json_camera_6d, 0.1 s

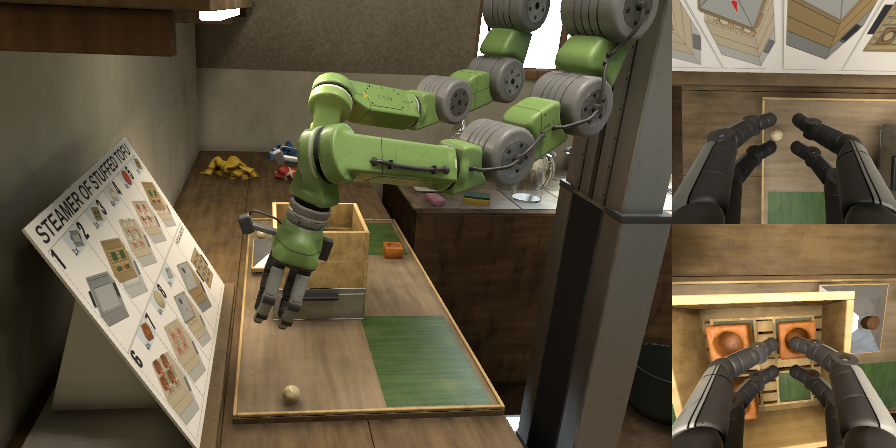R -58 -9 1220, -20 89 41, -9 -43 90, 12, tips 18 -14 147, 18 14 147, -18 14 146, -18 -14 147. L -94 131 894, -34 89 29, -10 -34 94, 17, tips 18 16 147, 18 -16 147, -18 -16 147, -18 16 147. Base. Camera 1369, 4 -94 -34
{"right": {"position": [-0.058, -0.009, 1.220], "rotation": [-0.976, -0.143, -0.162, -0.086, -0.433, 0.898], "gripper": 0.012, "thumb": [0.018, -0.014, 0.147], "index": [0.018, 0.014, 0.147], "middle": [-0.018, 0.014, 0.146], "ring": [-0.018, -0.014, 0.147]}, "left": {"position": [-0.094, 0.131, 0.894], "rotation": [-0.936, -0.289, -0.203, -0.098, -0.340, 0.935], "gripper": 0.017, "thumb": [0.018, 0.016, 0.147], "index": [0.018, -0.016, 0.147], "middle": [-0.018, -0.016, 0.147], "ring": [-0.018, 0.016, 0.147]}, "base": [0.000, 0.000, 0.000]}

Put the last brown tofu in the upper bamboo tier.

{"right": {"position": [-0.048, -0.042, 1.220], "rotation": [-0.982, -0.168, -0.089, -0.008, -0.432, 0.902], "gripper": 0.012, "thumb": [0.018, -0.014, 0.147], "index": [0.018, 0.014, 0.147], "middle": [-0.018, 0.014, 0.146], "ring": [-0.018, -0.014, 0.146]}, "left": {"position": [-0.094, 0.130, 0.894], "rotation": [-0.935, -0.289, -0.203, -0.098, -0.340, 0.935], "gripper": 0.032, "thumb": [0.019, 0.024, 0.147], "index": [0.018, -0.024, 0.147], "middle": [-0.018, -0.023, 0.147], "ring": [-0.018, 0.023, 0.147]}, "base": [0.000, 0.000, 0.000]}
